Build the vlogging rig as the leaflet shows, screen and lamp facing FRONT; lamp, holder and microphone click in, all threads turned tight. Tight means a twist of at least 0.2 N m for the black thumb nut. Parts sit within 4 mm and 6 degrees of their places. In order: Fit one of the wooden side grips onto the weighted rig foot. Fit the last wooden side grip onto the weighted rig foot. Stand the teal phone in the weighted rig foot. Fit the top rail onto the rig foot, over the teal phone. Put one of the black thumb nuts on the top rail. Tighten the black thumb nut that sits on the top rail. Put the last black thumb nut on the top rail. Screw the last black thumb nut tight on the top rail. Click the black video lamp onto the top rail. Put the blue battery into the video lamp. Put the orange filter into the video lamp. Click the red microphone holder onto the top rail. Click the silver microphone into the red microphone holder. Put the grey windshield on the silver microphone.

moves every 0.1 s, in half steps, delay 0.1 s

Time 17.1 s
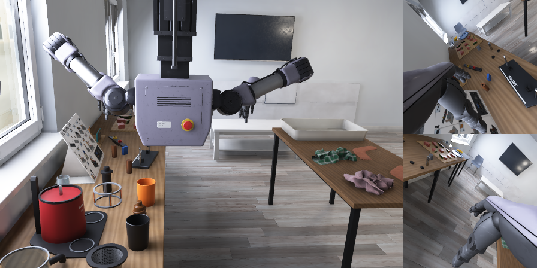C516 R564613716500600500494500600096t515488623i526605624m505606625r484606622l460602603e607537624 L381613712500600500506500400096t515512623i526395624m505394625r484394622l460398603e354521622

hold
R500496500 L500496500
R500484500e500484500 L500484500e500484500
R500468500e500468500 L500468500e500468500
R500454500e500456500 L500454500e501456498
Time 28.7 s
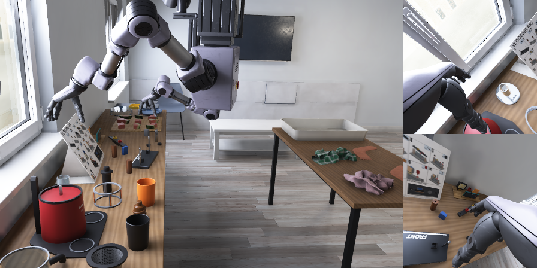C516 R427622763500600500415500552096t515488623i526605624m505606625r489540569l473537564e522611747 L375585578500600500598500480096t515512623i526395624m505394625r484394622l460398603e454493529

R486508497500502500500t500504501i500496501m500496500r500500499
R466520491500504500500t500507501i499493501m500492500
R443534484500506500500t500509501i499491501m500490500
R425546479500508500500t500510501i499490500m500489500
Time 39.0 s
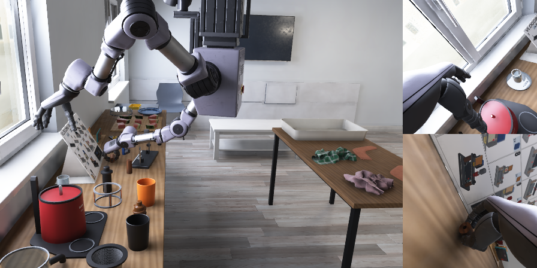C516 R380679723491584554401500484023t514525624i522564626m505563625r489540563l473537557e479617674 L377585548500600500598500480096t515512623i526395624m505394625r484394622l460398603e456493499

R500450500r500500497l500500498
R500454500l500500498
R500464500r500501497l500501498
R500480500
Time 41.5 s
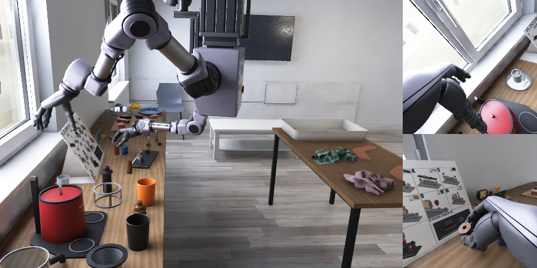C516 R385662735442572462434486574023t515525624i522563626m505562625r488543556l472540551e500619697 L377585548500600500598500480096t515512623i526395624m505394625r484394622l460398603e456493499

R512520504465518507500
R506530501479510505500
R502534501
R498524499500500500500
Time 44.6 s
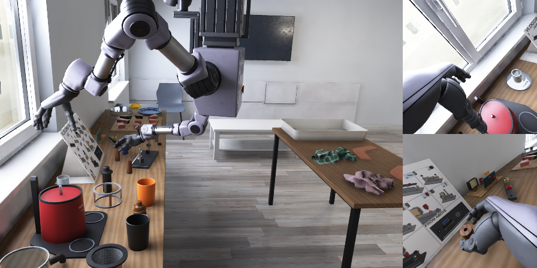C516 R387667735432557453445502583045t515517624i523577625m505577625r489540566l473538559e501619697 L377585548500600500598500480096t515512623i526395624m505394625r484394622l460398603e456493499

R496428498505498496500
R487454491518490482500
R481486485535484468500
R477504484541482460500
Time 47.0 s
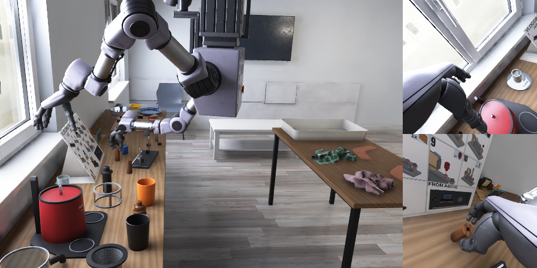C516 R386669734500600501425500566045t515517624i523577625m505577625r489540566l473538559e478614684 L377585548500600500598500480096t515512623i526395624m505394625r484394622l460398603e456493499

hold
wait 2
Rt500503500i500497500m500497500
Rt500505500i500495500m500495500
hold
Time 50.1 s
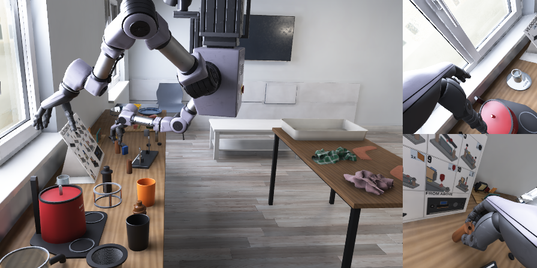C516 R388657735500600500424499565022t515527624i522565625m505563625r488542556l472540551e481615686 L377585548500600500598500480096t515512623i526395624m505394625r484394622l460398603e456493499

R558466544500486500500t502522493m500491496
R568458551500484500500
R572454556497484501500
R572454556497482501500
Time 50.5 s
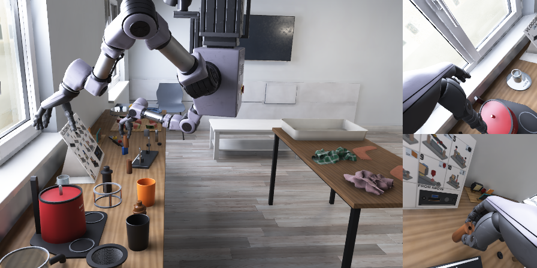C516 R401649746499600500417499556022t514527624i522565625m505563625r488543556l472540551e495616699 L377585548500600500598500480096t515512623i526395624m505394625r484394622l460398603e456493499

R572454556499482502500
R572456556500482500500
R574454557498482499500
R572458556497482501500
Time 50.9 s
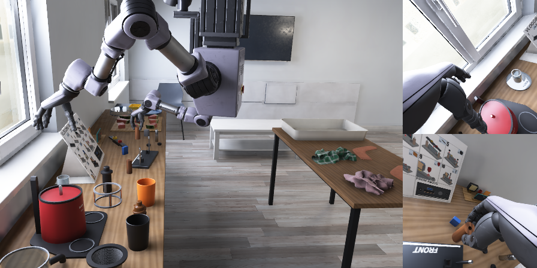C516 R416639757499600500410499544022t514527624i522565625m505563625r488543556l472540551e514608719 L377585548500600500598500480096t515512623i526395624m505394625r484394622l460398603e456493499

R568468551499484502500
R553486541499488502500
R529512522497492501500
R510524507
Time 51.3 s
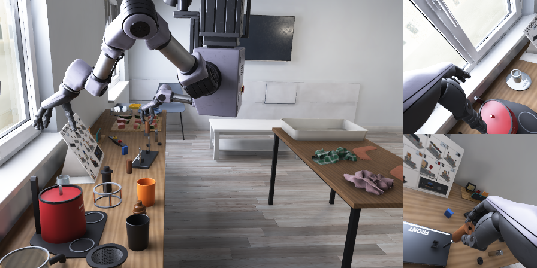C516 R427635765498600499407498536022t514527624i522565625m505563625r488543556l472540551e528595732 L377585548500600500598500480096t515512623i526395624m505394625r484394622l460398603e456493499

R502516501
hold
hold
hold
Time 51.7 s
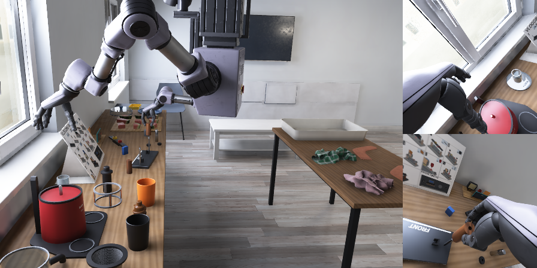C516 R428638765498600498407499536022t514527624i522565625m505563625r488543556l472540551e529594732 L377585548500600500598500480096t515512623i526395624m505394625r484394622l460398603e456493499

R501506498
R504512497
R504516497
R502514501
R500514500
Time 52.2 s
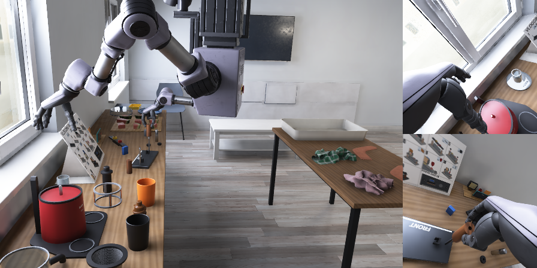C516 R428640765498600498407499536022t514527624i522565625m505563625r488543556l472540551e530595732 L377585548500600500598500480096t515512623i526395624m505394625r484394622l460398603e456493499

R500516500t504522493
R500520500
R500522500
hold
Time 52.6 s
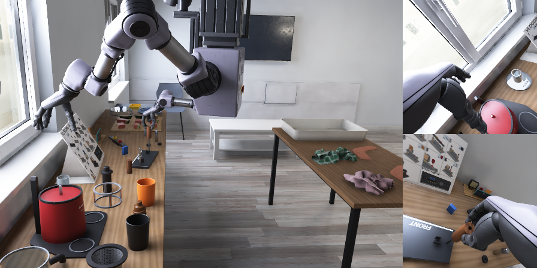C516 R428644765498600498407499536022t515527624i522565625m505563625r488543556l472540551e529598730 L377585548500600500598500480096t515512623i526395624m505394625r484394622l460398603e456493499

R498504499
hold
R500500500
hold
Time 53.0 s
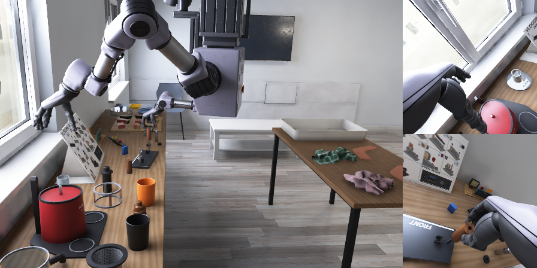C516 R428646765498600498407499536022t515527624i522565625m505563625r488543556l472540551e528599729 L377585548500600500598500480096t515512623i526395624m505394625r484394622l460398603e456493499

hold
hold
R501500503
hold
hold
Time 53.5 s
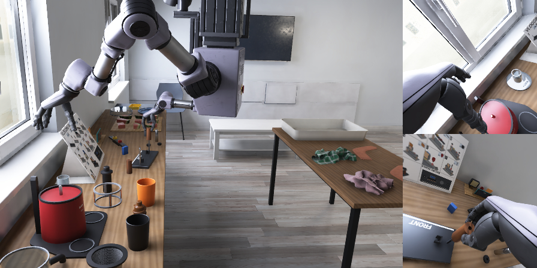C516 R428646765498600498407499536022t515527624i522565625m505563625r488543556l472540551e529599729 L377585548500600500598500480096t515512623i526395624m505394625r484394622l460398603e456493499

hold
R500520500
R500540500503500499500
R499554497
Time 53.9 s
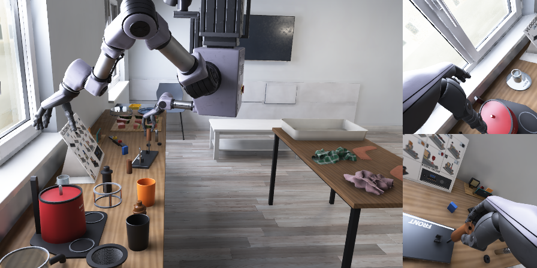C516 R428648765498600498407499536022t515527624i522565625m505563625r488543556l472540551e528600728 L377585548500600500598500480096t515512623i526395624m505394625r484394622l460398603e456493499

R498556499t501522493
R500556500503500499500
R500554500
R500544500
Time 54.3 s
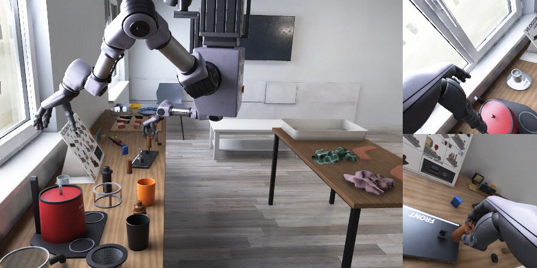C516 R428661765499600500407499536022t514527624i522565625m505563625r488543556l472540551e524607721 L377585548500600500598500480096t515512623i526395624m505394625r484394622l460398603e456493499

R500532500
R499518502
hold
hold
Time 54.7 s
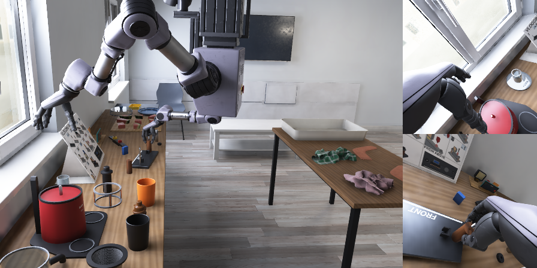C516 R428666765499600500407499536023t514526624i522565625m505563625r488543556l472540551e523609719 L377585548500600500598500480096t515512623i526395624m505394625r484394622l460398603e456493499

R500500500t502517495i499491497m500494498
Rt501506499i500497499m500498499
Rt500499500i500501500m500501500
R500494500
R500476500i500501500m500501500
R500454500t500499500i500501500m500501500
R500438500t500497500i500503500m500503500
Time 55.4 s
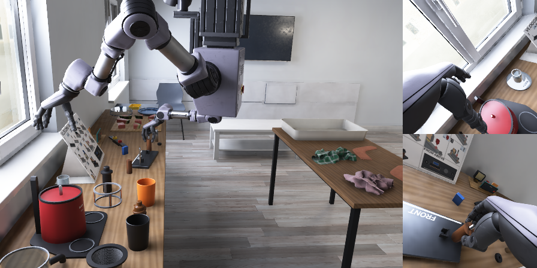C516 R428661765499600500407499536026t514524624i522567625m505565625r488543556l472540551e524607721 L377585548500600500598500480096t515512623i526395624m505394625r484394622l460398603e456493499

R497432492500498500500t500494500i501506500m500508500r500499503l500499502
R489448460500490500500t501492500i501509500m500511500r500499505l500499504
R483468424500480500500t501494500r500499506l500499505
R480488399498474499500t501497500r500499506l500499505
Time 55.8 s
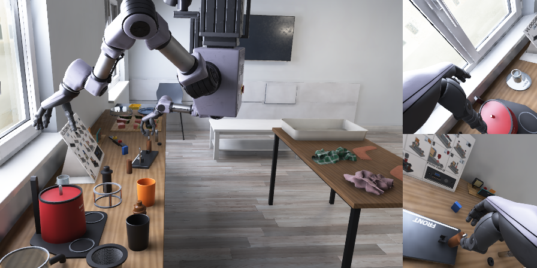C516 R427650760498600501405498531040t515518624i523574625m505573625r488542559l473539553e527604724 L377585548500600500598500480096t515512623i526395624m505394625r484394622l460398603e456493499

R477494393498472499500m500502501r500499505l500499504
R474496394500472500500r500499504l500499504
R475496392500472500500
R475498392498472499500
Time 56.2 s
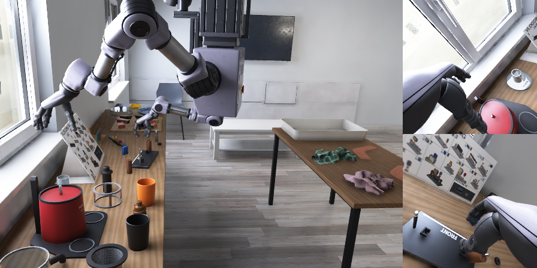C516 R422649738499600501401499512045t515516624i523577625m505577626r489540565l473538559e525611716 L377585548500600500598500480096t515512623i526395624m505394625r484394622l460398603e456493499

R475496392499472497500
R476498395501472498500
R476502395500472500500
R476506395498472499500
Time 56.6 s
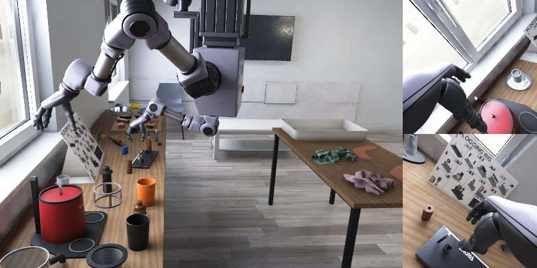C516 R416649712499600501401499489045t515516624i523577625m505577626r489540566l473538560e515623694 L377585548500600500598500480096t515512623i526395624m505394625r484394622l460398603e456493499

R476510395498472499500
R477522405500476500500
R481534416500478500500
R489540447500486500500
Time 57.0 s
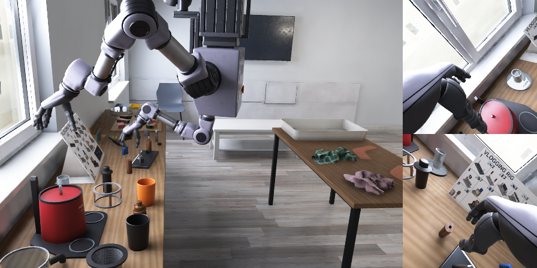C516 R412653692499600501404500471045t515516624i523577625m505577626r489540566l473538560e507627675 L377585548500600500598500480096t515512623i526395624m505394625r484394622l460398603e456493499

R496540478
R501526498
R500510500498500499500
hold
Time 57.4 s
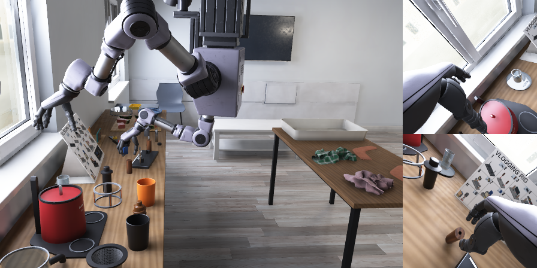C516 R411658689499600501405500469045t515516624i523577625m505577626r489540566l473538560e507627671 L377585548500600500598500480096t515512623i526395624m505394625r484394622l460398603e456493499

hold
R502512496
R503528495
R505538496
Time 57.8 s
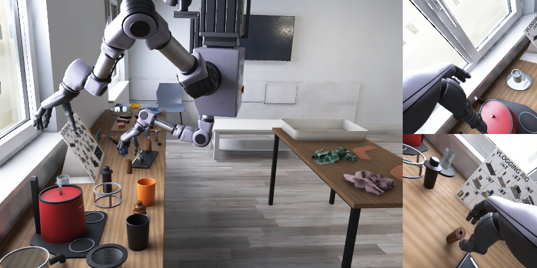C516 R411660689500600500405500468045t515516624i523577625m505577626r489540566l473538560e507627671 L377585548500600500598500480096t515512623i526395624m505394625r484394622l460398603e456493499

R503538499
R503534499
R501528498
R500516500
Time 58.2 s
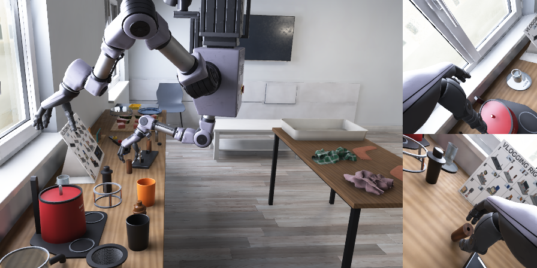C516 R412668688500600500405500468045t515516624i523577625m505577626r489540566l473538560e509628670 L377585548500600500598500480096t515512623i526395624m505394625r484394622l460398603e456493499

hold
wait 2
Rt500504500i500497500m500496500
Rt500505500i500495500m500494500
Rt500505500
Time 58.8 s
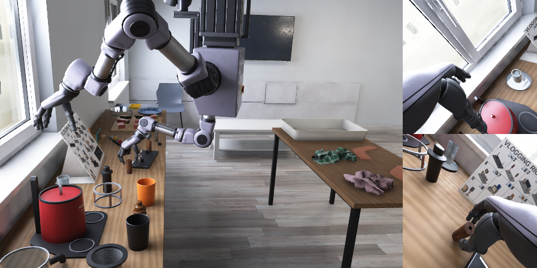C516 R412669688500600500405500468042t515518624i523575625m505575626r489540566l473538560e509628670 L377585548500600500598500480096t515512623i526395624m505394625r484394622l460398603e456493499

Rt500504500i500495500m500494500
Rt500504500i500495500m500494500
Rt500504500i500495500m500494500
Rt500504500i500495500m500494500
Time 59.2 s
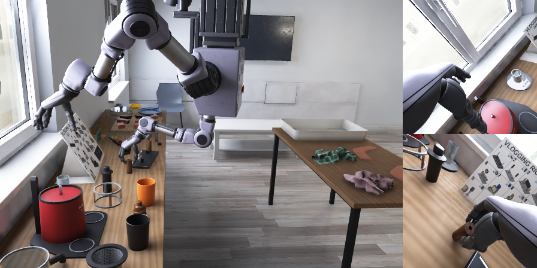C516 R412669688500600500405500468031t515523624i523570625m505568626r489540566l473538560e509628670 L377585548500600500598500480096t515512623i526395624m505394625r484394622l460398603e456493499

Rt500504500i500495500m500494500
Rt500499500i500495500m500499499
Rt500508498i500497499m500496498l500500499
Rt501517495i500494497m500493496r500500497l500500497
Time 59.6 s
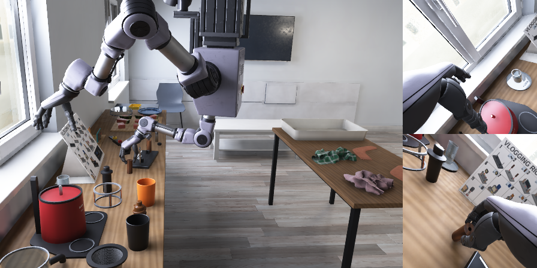C516 R412669688500600500405500468026t515523625i522565626m505564626r489540566l473538560e509628670 L377585548500600500598500480096t515512623i526395624m505394625r484394622l460398603e456493499

Rt502522494i499493497m500492497
R500492500t502519495i499492498m500491497r500500497
R500478500t502519495i499491498r500500497l500500498
R500466500i499490497m500490496l500500498
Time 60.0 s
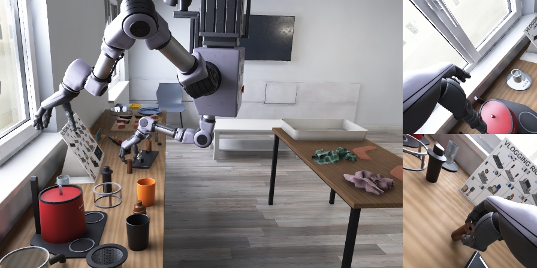C516 R412669688500600500405500468022t515527624i522566625m505563625r489540563l473538557e509628670 L377585548500600500598500480096t515512623i526395624m505394625r484394622l460398603e456493499

R500458500i499489497r500500497l500500498
R500460500t502520495m500489496r500501497l500500498
R497464501
R500478500t502520494m500490496r500501497l500501498
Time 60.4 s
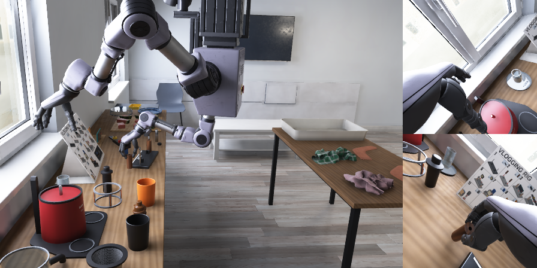C516 R412660688500600500405500469022t515527624i522565625m505563625r488541559l473538554e507627670 L377585548500600500598500480096t515512623i526395624m505394625r484394622l460398603e456493499

R500490500
hold
Rr500501499l500501498
hold
R502490505
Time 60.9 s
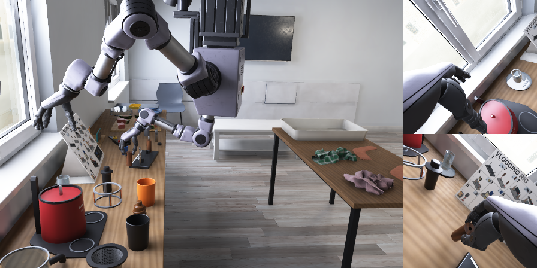C516 R412658688500600500405500468022t515527624i522565625m505563626r488542556l472539552e507627671 L377585548500600500598500480096t515512623i526395624m505394625r484394622l460398603e456493499

R508470515500502500500
R513444532502506501500
R519424541503508499500
R521414547501510498500
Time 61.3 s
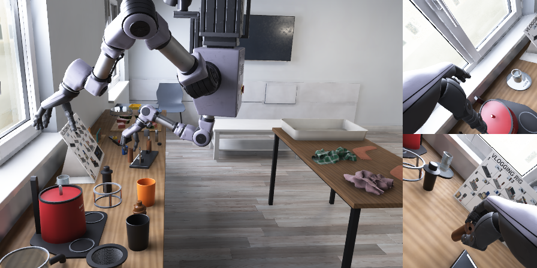C516 R414650693500600501404500471022t515527624i522565625m505563626r488543556l472540551e508627678 L377585548500600500598500480096t515512623i526395624m505394625r484394622l460398603e456493499

R522410550501510498500t502521493m500489495l500501500
R525426560503512499500
R532464573503514499500
R529502565500514500500i499489496
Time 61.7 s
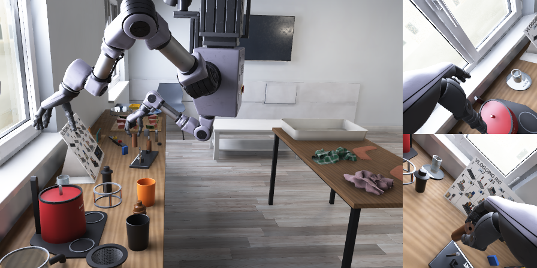C516 R419633704500600503402501479022t515527624i522565625m505563625r488543556l472540551e513622696 L377585548500600500598500480096t515512623i526395624m505394625r484394622l460398603e456493499

R519528537500508500500
R504532509
hold
hold
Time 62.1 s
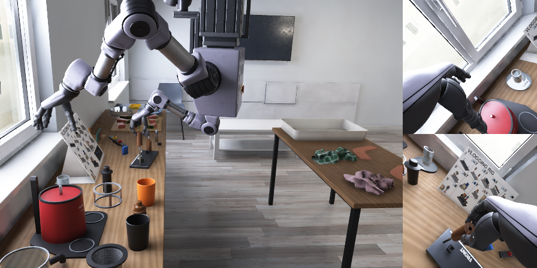C516 R422638711501600502401501484022t515527624i522565625m505563625r488543556l472540551e518620701 L377585548500600500598500480096t515512623i526395624m505394625r484394622l460398603e456493499

hold
R500500500
R500504500
R502508501502500501500
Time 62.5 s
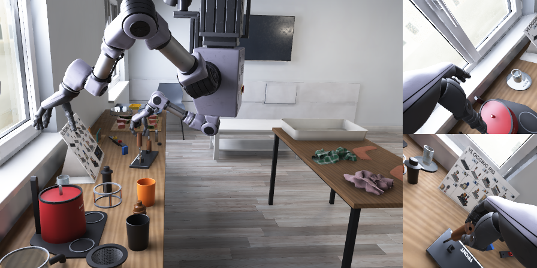C516 R422638711501600503401501484022t515527624i522565625m505563625r488543556l472540551e518620701 L377585548500600500598500480096t515512623i526395624m505394625r484394622l460398603e456493499

R503512499
R501514498
R500514500
R500514500
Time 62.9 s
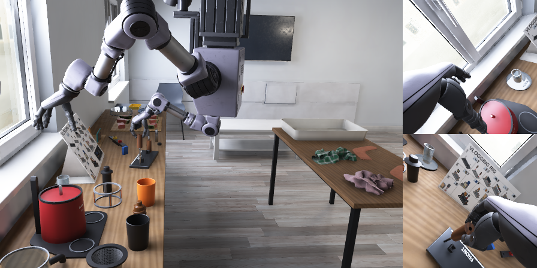C516 R422641711500600503401501484022t515527624i522565625m505563625r488543556l472540551e519621699 L377585548500600500598500480096t515512623i526395624m505394625r484394622l460398603e456493499

R500518500
R500522500
R500520500
hold
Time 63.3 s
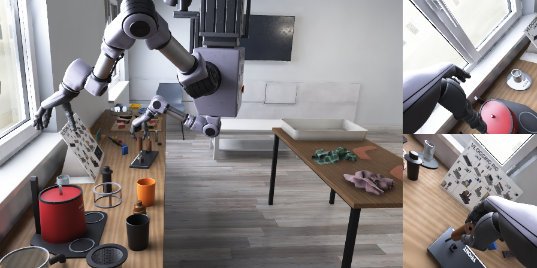C516 R422645711500600503401501484022t515527624i522565625m505563625r488543556l472540551e520622698 L377585548500600500598500480096t515512623i526395624m505394625r484394622l460398603e456493499

hold
hold
R500520500
R500542500
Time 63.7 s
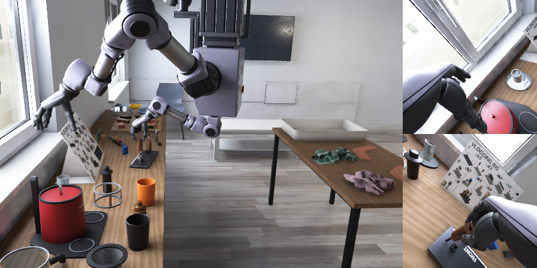C516 R422646711500600503401501484022t515527624i522565625m505563625r488543556l472540551e520622697 L377585548500600500598500480096t515512623i526395624m505394625r484394622l460398603e456493499

R501554498
R501556498
R500558500
R500554500
